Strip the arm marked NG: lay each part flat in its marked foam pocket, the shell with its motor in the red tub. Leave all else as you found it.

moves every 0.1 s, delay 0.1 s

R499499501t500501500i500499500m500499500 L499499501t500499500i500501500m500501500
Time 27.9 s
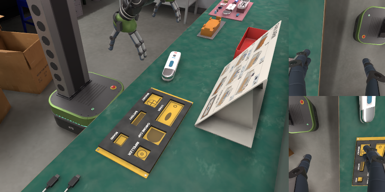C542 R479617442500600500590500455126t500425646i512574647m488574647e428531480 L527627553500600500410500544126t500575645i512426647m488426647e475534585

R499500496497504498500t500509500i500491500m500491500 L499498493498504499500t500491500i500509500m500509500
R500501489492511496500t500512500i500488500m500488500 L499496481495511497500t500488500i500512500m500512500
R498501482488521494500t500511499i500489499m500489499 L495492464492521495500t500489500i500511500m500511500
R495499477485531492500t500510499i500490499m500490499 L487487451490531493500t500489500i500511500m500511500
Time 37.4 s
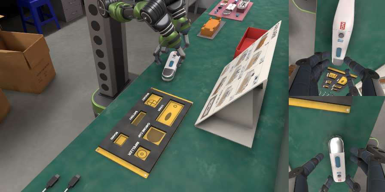C542 R523637452503600509405500532066t500458645i512541646m488541646e456601521 L530633469480595476595512470033t500526646i512475647m488475647e513591572

hold
R499509499 L499503501t500495500i500505500m500505500
R499517498 L499505500
R500523498 L499507500t500495500i500505500m500505500
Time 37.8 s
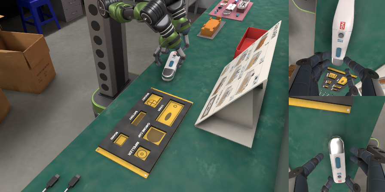C542 R523640451503600509405500532066t500458645i512541646m488541646e456600521 L529634469480595477595512470027t500522646i512478647m488478647e513590572

R500524499 L500508499t500495500i500505500m500505500
R500520501 L500508500t500495500i500505500m500505500
R500515502 L500508501t500495499i500504499m500504499
R500508502 L500508501500500500500t500482492i500514495m500514495
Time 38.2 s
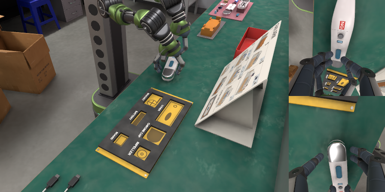C542 R524647451503599510405500532066t500458645i512541646m488541646e456600522 L530637468480595476595512470016t500517645i512484647m488484647e513590572

L499508501t500494498i500505499m500505499
L499508501t500488495i500510497m500510497
L499508501t500509504i500494502m500494502
L500508501i500494502m500494502
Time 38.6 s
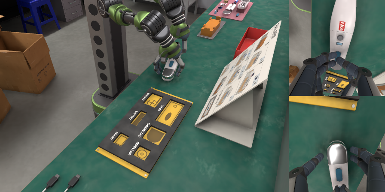C542 R524648451503600509405500532066t500458645i512541646m488541646e456600522 L529640468480595477594512470000t500506641i512492644m488492644e513590572

L500507501
L500505501
hold
Li500499501
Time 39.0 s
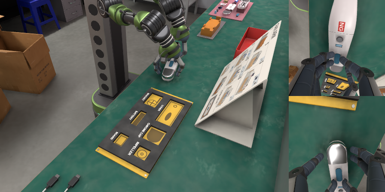C542 R524648451503600509405500532066t500458645i512541646m488541646e456600522 L529642468480595477595512470012t500515645i512486646m488486646e513590572

hold
hold
Lt500502501
Li500498501
R500499500
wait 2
Li500498502
Lt500503501
Li500497502
Rt500504500i500496500m500496500
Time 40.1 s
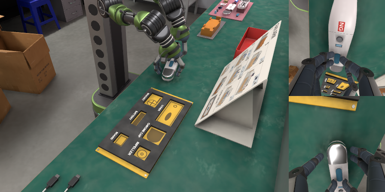C542 R524648451503600509405500532066t500458645i512541646m488541646e456600521 L530641468480595477594512470013t500516646i512486647m488486646e513590572

Rt500512500i500488500m500488500 L499505502
R499499502t500512500i500488500m500488500 L498507502
Rt500505499i500496500m500496500 L498509503
Rt500518495i500486497m500486497 L498511503
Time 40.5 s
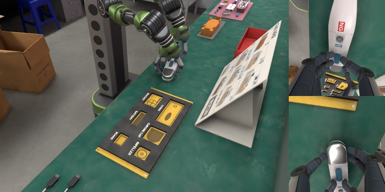C542 R523648451503600509405500532049t500466646i512532647m488533647e456600522 L530642468480595476595512470013t500516645i512486646m488486646e513590572

Rt500535485i500473491m500473491
Rt500544476i500464486m500464486 Li500496502
Rt500542478i500465487 L498511503
Rt500543477i500463485m500462485
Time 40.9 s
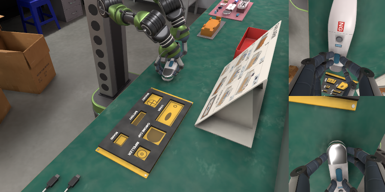C542 R524649451503600509405500531044t500470644i512531646m488531646e456600522 L530642468481595476595512469013t500515645i512485646m488486646e513590572

R499497501t500542478
R499495501t500542479 Lt500503502
R499494501
R499492501
R499489501 Lt500504502
R499489500 Lt500504502i500498502
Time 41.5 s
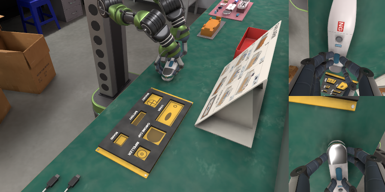C542 R523646451503600509405500532044t500470644i512531646m488532646e456600522 L530642468481595476595512470013t500515645i512485646m488486646e513590572

R500492500
R500493500 L498510503t500504502
R500492500t500541480i500464486m500463486 L499506502
R500492500 L499501502
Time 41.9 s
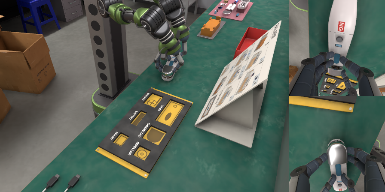C542 R523644451503600509405500532044t500470644i512531646m488532646e456600521 L530642468481595476595511470013t500515646i512486646m488486646e513590572

hold
L499501502t500504501i500496502
hold
hold
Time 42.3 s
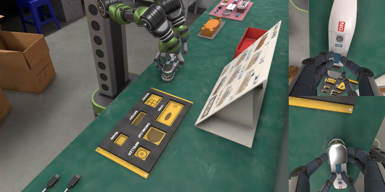C542 R523643451503600509405500532044t500470644i512531646m488532646e456600521 L529641468480595477595512470014t500517646i512485647m488486646e513590572

R498489495 L499501501
R496481488 L500499501
R494479472499501500500 L500491503t500502500
R491486459499503501500 L501484506499500500500t500501500
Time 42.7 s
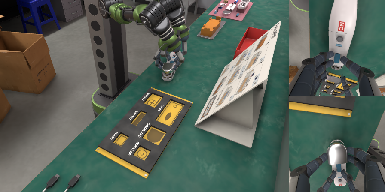C542 R522638446503600509405500532044t500470644i512531646m488532646e458601518 L530641468480595477595512470017t500519647i512483648m488486646e513590572

R489493447498504501500 L503484514495500500500t500498499i500501499
R488498441498505501500 L506491522490500499500i500503498
R488501438497505501500 L508498530487500499500t500498499
R488501436497505501500 L509501534485500499500
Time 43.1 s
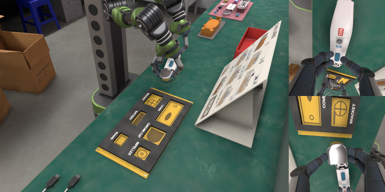C542 R518637426503600507407500537044t500470644i512531646m488532646e465600505 L531637474481593468595509469015t500517646i512485647m488486646e513595583

R487502436497505501500 L509503535484500499500t500499500
R487501435497505501500 L509503534485499499500
R487502436497505501500 L508503530487499500500
R487501436497505501500 L506502524489500500500
